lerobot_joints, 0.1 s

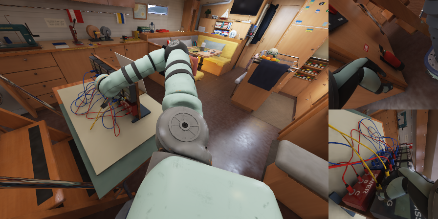R joints 100 98 -112 119 79 -97 100, 414 -505 1025, -26 -46 -85, 86 -51 1, 1, tips 12 30 105, 13 50 107, 5 38 53. L joints -27 31 -24 75 8 3 14, 131 339 537, 0 0 -100, -99 17 0, 13, tips 13 -21 105, 13 -57 105, 5 -37 62. Torso joints 280. Base. Head -72 40. Camera 63 -81 1415, 17 -73 -66, -95 -30 8
{"right_j1.pos": 100.4, "right_j2.pos": 97.9, "right_j3.pos": -111.8, "right_j4.pos": 119.1, "right_j5.pos": 79.1, "right_j6.pos": -96.9, "right_j7.pos": 100.3, "right_grip.pos": 1, "right_thumb_x.pos": 11.7, "right_thumb_y.pos": 30.3, "right_thumb_z.pos": 105.0, "right_index_x.pos": 12.9, "right_index_y.pos": 49.5, "right_index_z.pos": 106.9, "right_middle_x.pos": 5.3, "right_middle_y.pos": 37.9, "right_middle_z.pos": 52.6, "left_j1.pos": -26.9, "left_j2.pos": 30.8, "left_j3.pos": -23.6, "left_j4.pos": 74.6, "left_j5.pos": 8.1, "left_j6.pos": 3.1, "left_j7.pos": 14.0, "left_grip.pos": 16, "left_thumb_x.pos": 13.0, "left_thumb_y.pos": -21.5, "left_thumb_z.pos": 104.9, "left_index_x.pos": 12.7, "left_index_y.pos": -57.1, "left_index_z.pos": 105.4, "left_middle_x.pos": 4.8, "left_middle_y.pos": -36.7, "left_middle_z.pos": 62.3, "t1.pos": 279.9, "forward.pos": 0.0, "left.pos": 0.0, "turn_left.pos": 0.0, "pan.pos": -72.4, "tilt.pos": 40.3}

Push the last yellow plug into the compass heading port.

{"right_j1.pos": 100.3, "right_j2.pos": 98.2, "right_j3.pos": -111.9, "right_j4.pos": 119.2, "right_j5.pos": 78.9, "right_j6.pos": -96.8, "right_j7.pos": 100.3, "right_grip.pos": 0, "right_thumb_x.pos": 16.7, "right_thumb_y.pos": 61.3, "right_thumb_z.pos": 89.0, "right_index_x.pos": 19.9, "right_index_y.pos": 17.5, "right_index_z.pos": 89.9, "right_middle_x.pos": 5.3, "right_middle_y.pos": 38.0, "right_middle_z.pos": 53.6, "left_j1.pos": -27.0, "left_j2.pos": 30.8, "left_j3.pos": -23.5, "left_j4.pos": 74.6, "left_j5.pos": 8.0, "left_j6.pos": 3.1, "left_j7.pos": 14.0, "left_grip.pos": 16, "left_thumb_x.pos": 12.6, "left_thumb_y.pos": -21.3, "left_thumb_z.pos": 104.9, "left_index_x.pos": 12.6, "left_index_y.pos": -56.8, "left_index_z.pos": 105.4, "left_middle_x.pos": 4.7, "left_middle_y.pos": -36.8, "left_middle_z.pos": 62.5, "t1.pos": 279.9, "forward.pos": 0.0, "left.pos": 0.0, "turn_left.pos": 0.0, "pan.pos": -72.4, "tilt.pos": 40.3}
